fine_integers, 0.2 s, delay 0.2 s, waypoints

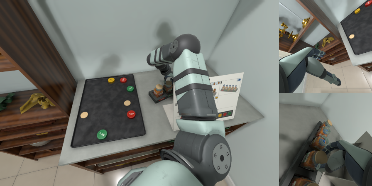R 420 -566 117, -1 1 -100, -45 -89 0, 42, tips 13 10 104, 20 64 106, 5 65 105, -8 36 48. L 379 228 321, 0 0 -100, -100 0 0, 81, tips 13 10 103, 18 -89 104, 3 -89 105, -11 -90 102. Base. Head -39 49. Camera 115 -50 640, 51 -41 -75, -63 -78 0
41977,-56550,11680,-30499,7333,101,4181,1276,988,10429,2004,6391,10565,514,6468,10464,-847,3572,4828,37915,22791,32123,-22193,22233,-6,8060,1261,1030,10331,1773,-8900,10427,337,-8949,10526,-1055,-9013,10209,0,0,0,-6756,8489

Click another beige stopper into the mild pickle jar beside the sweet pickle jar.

42026,-56550,11964,-30570,7151,137,4429,1276,890,10429,2007,6503,10570,515,6580,10474,-843,3481,4906,37910,22807,32122,-22192,22231,-21,8060,1262,1029,10332,1773,-8900,10427,337,-8949,10526,-1055,-9013,10209,-8,-7,-5,-6744,8487
